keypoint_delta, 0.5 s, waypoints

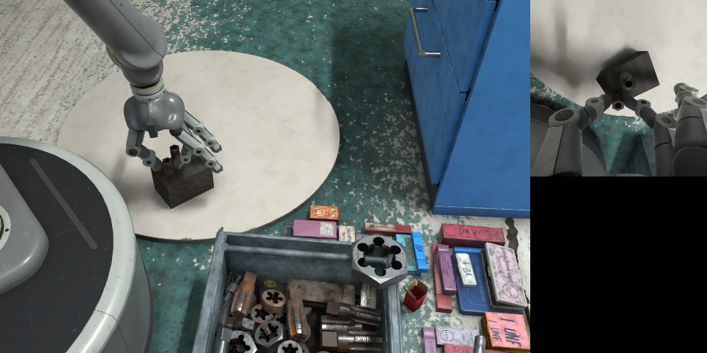R -202 799 818, 6 100 0, 99 -6 9, 20, tips 0 -24 176, 30 99 175, 0 19 178, -30 99 175. Camera 929, 0 72 69, 100 0 0

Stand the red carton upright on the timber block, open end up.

R500500500487500499514498501t500495500i500524483m500509500r500524483
